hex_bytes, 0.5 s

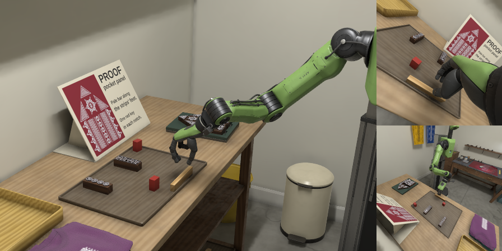R 10 766 1540, -2 100 4, -91 -4 40, 25, tips 15 27 124, 23 67 126, 6 67 125, -10 40 66. Base. Camera 854, 1 39 92, 100 -3 0

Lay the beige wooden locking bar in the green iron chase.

8378049D785384A801BCB800800800800800800800800800800800800800800800
